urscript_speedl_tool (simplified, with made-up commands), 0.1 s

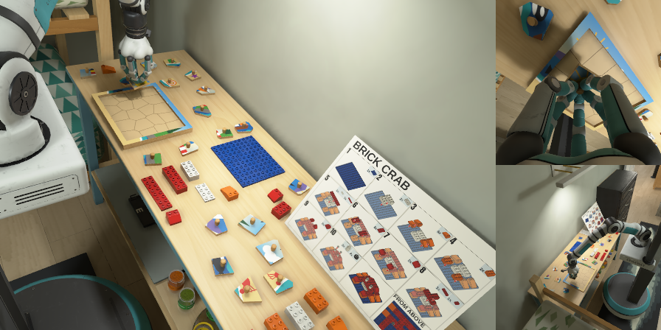R -262 696 1135, 0 100 -2, 42 -2 -91, 5, tips 0 -14 145, 17 -6 146, 8 9 145, -2 5 149, -7 -4 146. Base. Camera 792, 11 67 74, 99 -16 0

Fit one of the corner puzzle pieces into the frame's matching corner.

speedl(in_tool([0.023, 0.018, -0.007, 0.06, -0.01, 0.19]), a=5)
rq_move(255)
set_thumb([0.000, 0.000, 0.000])
set_index([0.000, 0.000, 0.000])
set_middle([0.000, 0.000, 0.000])
set_ring([0.000, 0.000, 0.000])
set_little([0.000, 0.000, 0.000])
set_base([0.000, 0.000, 0.00])
